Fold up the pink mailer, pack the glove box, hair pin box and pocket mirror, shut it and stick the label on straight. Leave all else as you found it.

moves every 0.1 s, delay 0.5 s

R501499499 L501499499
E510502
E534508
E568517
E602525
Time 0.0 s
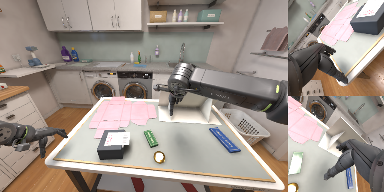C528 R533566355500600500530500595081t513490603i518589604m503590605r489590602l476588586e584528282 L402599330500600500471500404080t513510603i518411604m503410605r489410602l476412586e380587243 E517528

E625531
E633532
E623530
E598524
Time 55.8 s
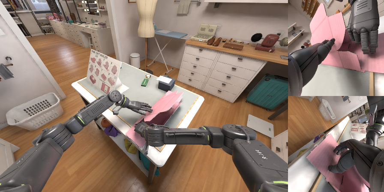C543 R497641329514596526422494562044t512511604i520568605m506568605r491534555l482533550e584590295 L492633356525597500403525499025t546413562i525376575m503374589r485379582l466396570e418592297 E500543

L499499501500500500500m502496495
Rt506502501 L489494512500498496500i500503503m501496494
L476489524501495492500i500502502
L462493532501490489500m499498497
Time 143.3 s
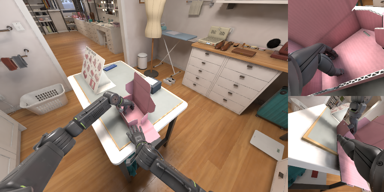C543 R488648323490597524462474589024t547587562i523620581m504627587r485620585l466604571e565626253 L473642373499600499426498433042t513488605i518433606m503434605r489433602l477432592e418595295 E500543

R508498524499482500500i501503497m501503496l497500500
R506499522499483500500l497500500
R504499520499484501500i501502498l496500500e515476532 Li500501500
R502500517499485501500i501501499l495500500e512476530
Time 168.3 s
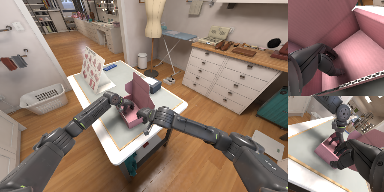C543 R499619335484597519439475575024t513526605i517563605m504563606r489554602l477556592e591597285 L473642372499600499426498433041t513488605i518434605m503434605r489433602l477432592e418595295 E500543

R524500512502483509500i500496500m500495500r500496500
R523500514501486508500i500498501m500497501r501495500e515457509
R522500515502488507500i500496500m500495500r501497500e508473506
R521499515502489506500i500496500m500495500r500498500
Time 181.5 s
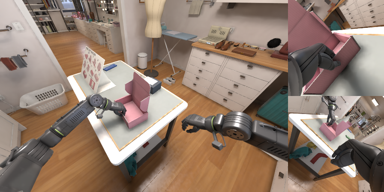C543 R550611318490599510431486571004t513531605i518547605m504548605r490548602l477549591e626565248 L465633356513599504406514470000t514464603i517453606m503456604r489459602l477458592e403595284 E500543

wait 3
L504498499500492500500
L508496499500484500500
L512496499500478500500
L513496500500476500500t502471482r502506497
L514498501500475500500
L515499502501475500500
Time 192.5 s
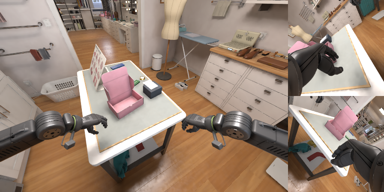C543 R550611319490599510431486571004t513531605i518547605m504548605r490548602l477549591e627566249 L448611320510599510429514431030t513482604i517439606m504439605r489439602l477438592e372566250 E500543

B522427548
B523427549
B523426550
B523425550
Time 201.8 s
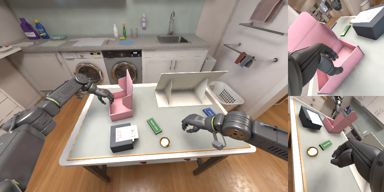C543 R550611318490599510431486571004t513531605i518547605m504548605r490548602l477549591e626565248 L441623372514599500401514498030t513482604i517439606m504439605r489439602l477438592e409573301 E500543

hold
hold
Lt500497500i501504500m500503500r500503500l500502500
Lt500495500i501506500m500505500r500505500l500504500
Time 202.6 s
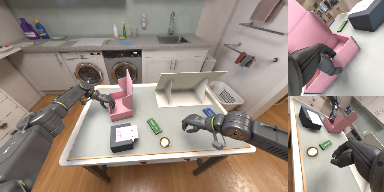C543 R550611318490599510431486571004t513531605i518547605m504548605r490548602l477549591e626565248 L441633372514599500401514498029t513481604i517440606m504440605r489439602l477438592e413576303 E500543

Lt500497500i500506499m500505500r500506500l500506499
Lt500497500i500507499m500505500r500506500l500506500
Lt500496500i500501500m500505500r500506500l500506500
Lt500496500i500499500m500505500r500506500l500505500
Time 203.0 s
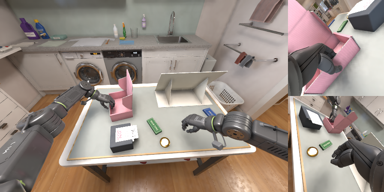C543 R550611318490599510431486571004t513531605i518547605m504548605r490548602l477549591e626565248 L441633372514599500401514498016t513476604i518448606m504446605r489446602l477444592e413576303 E500543

Lt500496500m500505500l500505500
Lt500496500m500505500
Lt499496500m500503500
Lt500499500i500501500m500501500r500502500l500502500
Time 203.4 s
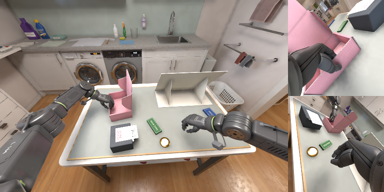C543 R550611318490599510431486571004t513531605i518547605m504548605r490548602l477549591e626565248 L441633372514599500401514498007t513472604i518454605m504452605r489453602l477451592e413576303 E500543

Lt501487495i499507498m500504498r500503500l500502500
Lt503475487i499514494m500507495
Lt504467480i499518491m501510493
Lt504470482r501504498
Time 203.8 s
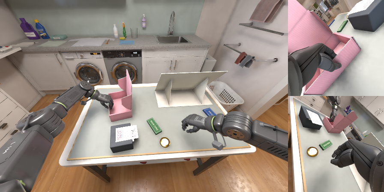C543 R550611318490599510431486571004t513531605i518547605m504548605r490548602l477549591e626565248 L441633372514599500401514498001t513469605i518452605m504457606r489457602l477456592e413576303 E500543

Li499518491m502511494r502507497l500501500
hold
Lt503471483i500519491r501505497
hold
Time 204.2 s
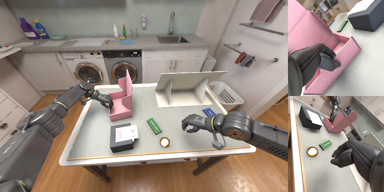C543 R550611318490599510431486571004t513531605i518547605m504548605r490548602l477549591e626565248 L441633372514599500401514498000t514465603i517454605m502458605r489459603l477458592e413576303 E500543

hold
L505498495500492500500
L512496492500484500500
L517496488500478500500
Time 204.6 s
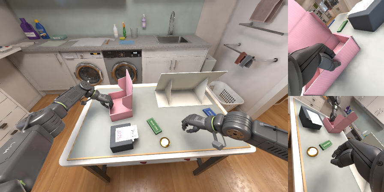C543 R550611318490599510431486571004t513531605i518547605m504548605r490548602l477549591e626565248 L441633372514599500401514498000t515465603i517454605m506458605r490461602l477459592e413576303 E500543

L520496487501475499500
L522497487501474499500e468499476
L523498488500474499500e474495480
L524498490500474499500
L525499491500474499500
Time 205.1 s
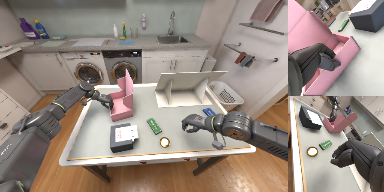C543 R550611318490599510431486571004t513531605i518547605m504548605r490548602l477549591e626565247 L443633371513599501401513489000t515465603i517455605m506458605r490461602l477459592e405577298 E500543

L525499492501474499500
L526499492501474499500t501471483m499512493
L526498494501474499500
L527498495501475498500
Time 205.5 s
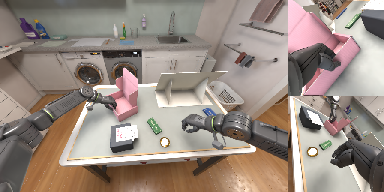C543 R550611318490599510431486571004t513531605i518547605m504548605r490548602l477549591e626565248 L450632368511599505408512462000t515465603i517455605m506458605r490461602l477459592e396576291 E500543

L527498496501475499500m502510494
L527499498501474499500
L527499500501474499500
L527498502501473499500
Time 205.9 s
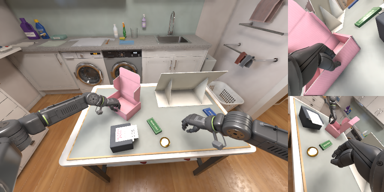C543 R550611318490599510431486571004t513531605i518547605m504548605r490548602l477549591e626565248 L457632366509599508423512438000t514465603i517454605m503458605r490461602l477459592e394573290 E500543

L526498503501473499500
L526498503501473500500
L525499504501473500500
L525499505500474500500
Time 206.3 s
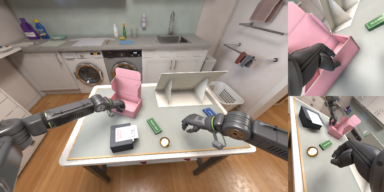C543 R550611318490599510431486571004t513531605i518547605m504548605r490548602l477549591e626565248 L466632365507599511443513419000t514465603i517454605m501458605r490461602l477459592e397576291 E500543

L524499507500474500500e539513517
L525499507500474501500e542510518
L524500508500474501500t501472483i499519489m503510494r501503499e545508517
L523500509500474501500
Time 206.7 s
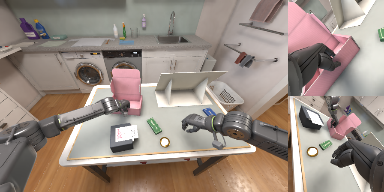C543 R550611318490599510431486571004t513531605i518547605m504548605r490548602l477549591e626565248 L474632366505599513468514406000t514465603i517454605m501458605r490461602l477459592e405583294 E500543

L523500510500474500500e548498518
L523500510500474500500i498518491r501504498e547472528
L522501511500474501500e549453533
L518501512501475501500e550448530
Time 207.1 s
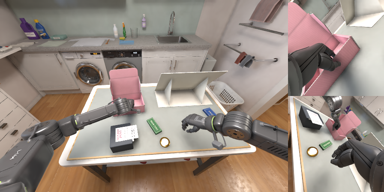C543 R550611318490599510431486571004t513531605i518547605m504548605r490548602l477549591e626565248 L482632368501599514496514401000t514465603i517454605m501458605r490461602l477459592e417587300 E500543

L510500510501481501500e539462519
hold
L500499503
hold
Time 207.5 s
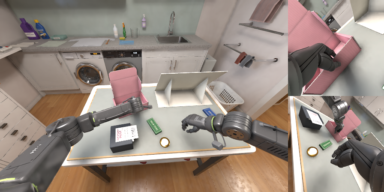C543 R550611318490599510431486571004t513531605i518547605m504548605r490548602l477549591e626565248 L490633371497599513524513404000t514465603i518455605m502458605r490460602l477459592e432582307 E500543

hold
hold
Lt499484493i499509496m501506497r500502499
Lt500501500i500501500m500501500r500501500
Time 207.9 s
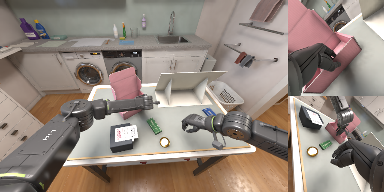C543 R550611318490599510431486571004t513531605i518547605m504548605r490548602l477549591e626565248 L493633374494599513541514410000t513466603i518455605m502458605r490460603l477459592e441572312 E500543

Li500499500m500499500r500499500l500499500
Lt500501500i500498500m500498500r500498500l500498500
Lt500501499m500498499r500497500l500497500
Lt500502500i500497500m500497500r500497500l500496500
Lt499509500i500491500m500489500r500488500l500489500
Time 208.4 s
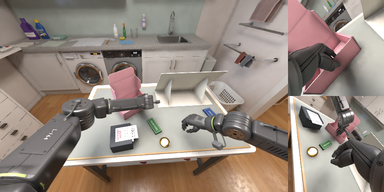C543 R550611318490599510431486571004t513531605i518547605m504548605r490548602l477549591e626565248 L493633375494599513542514410000t513466603i518455605m502458605r490460603l477459592e441572312 E500543

Lt499513501i500488500m501487500r500485500l500484500
Lt499510501i500491500m501488500l500488500
Lr500492500l501493500
Ll500496499
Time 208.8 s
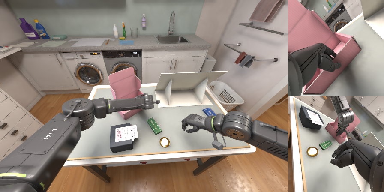C543 R550611318490599510431486571004t513531605i518547605m504548605r490548602l477549591e626565248 L493633375494599513542514410002t514469603i518452605m502456605r490458603l477457592e441572312 E500543

hold
hold
Ll500499500
hold
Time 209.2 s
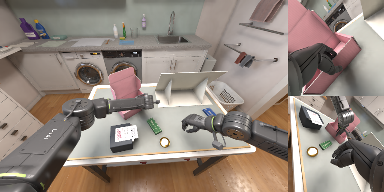C543 R550611318490599510431486571004t513531605i518547605m504548605r490548602l477549591e626565248 L493633375494599513542514410026t513480604i518441605m503442605r490443603l477442592e442572312 E500543

hold
L499491498500504500500e495491502
L499476498500511500500e484481503
L499465496500519500500e474474503
L499463493500523500500e469474501
L499468490500525500500e469478499
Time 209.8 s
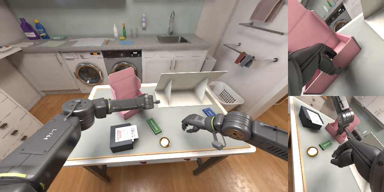C543 R550611318490599510431486571004t513531605i518547605m504548605r490548602l477549591e626565248 L493633375494599513542514410028t512481605i518441605m503440605r490440603l477438591e441572312 E500543

L500474488500525500500e470482497
L499478486500525500500e469483495
L498480483500526500500
L489482478500524499500
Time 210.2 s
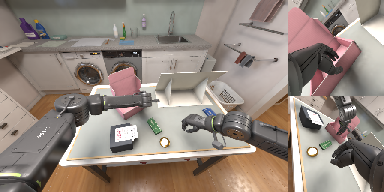C543 R550611318490599510431486571004t513531605i518547605m504548605r490548602l477549591e626565248 L494625374496599514527514405028t512481605i518440605m503440605r490440603l477438591e435566312 E500543

L476485471500522499500
L461489464501518499500
L450493459501514499500
L444495457502511499500e436495459
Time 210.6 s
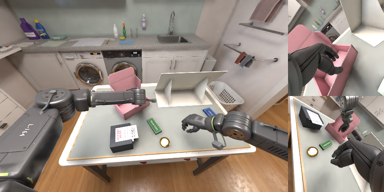C543 R550611318490599510431486571004t513531605i518547605m504548605r490548602l477549591e626565248 L494617370499599515500515401028t512481605i518440605m503440605r490440603l477438591e425560311 E500543

L441497456501509499500e437495452
L441497456501509499500e439495445
L440498455501509499500e442493438
L440498455502509499500
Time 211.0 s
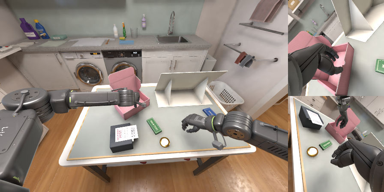C543 R550611318490599510431486571004t513531605i518547605m504548605r490548602l477549591e626565248 L485613360503599516479516404028t512481605i518440605m503440605r490440603l477438591e408557304 E500543

L440498455502509499500
L441498455502509499500
L441497456501509499500
L441497456501509499500
